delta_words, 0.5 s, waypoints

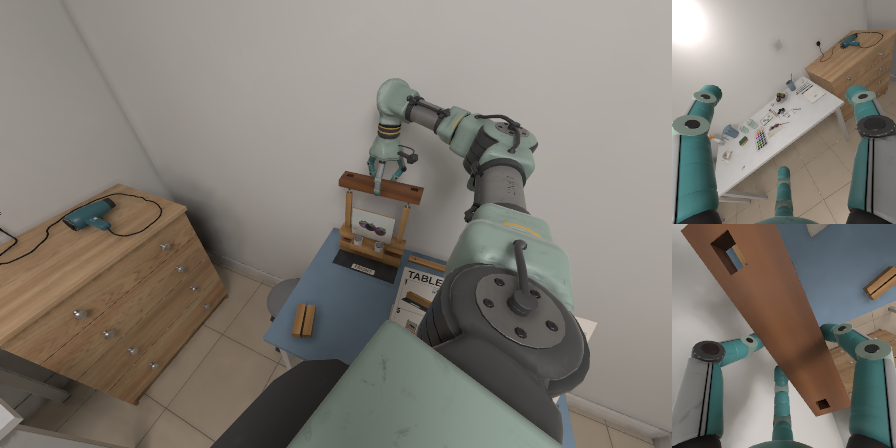R 142 426 648, 1 100 -1, -99 1 -15, 58, tips 0 -31 146, 44 26 147, -26 11 145. L -539 123 -397, -76 30 57, 61 4 79, 142, tips 0 82 147, 71 -41 147, -71 -41 147. Base. Head -48 43. Camera 793, 0 68 73, 100 0 0

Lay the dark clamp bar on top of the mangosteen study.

R left 1 down 26 away 22 tipaway 1 close 15t500507497i481486496m509502498 L right 0 tipaway 0 B500500500 E500500
